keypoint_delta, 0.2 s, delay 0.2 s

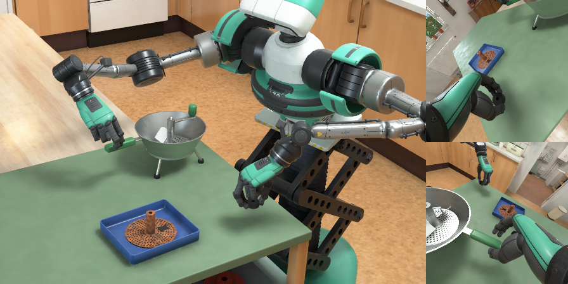R -242 901 1676, 22 96 16, 60 0 -80, 33, tips 15 22 124, 24 70 126, 6 71 126, -10 40 66, -21 39 59. L 129 977 1509, 0 100 1, 98 0 20, 23, tips 15 -27 124, 24 -64 125, 6 -66 125, -10 -43 56, -22 -41 51. Base. Camera 1034, 1 47 88, 100 -3 0

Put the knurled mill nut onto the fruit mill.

R500516501509500485489500512t500507500i500489500m500490500r500500499l501500499 L446456565489499500519500499t502480494i498510497m500508497r500500500l500500500 B500500500
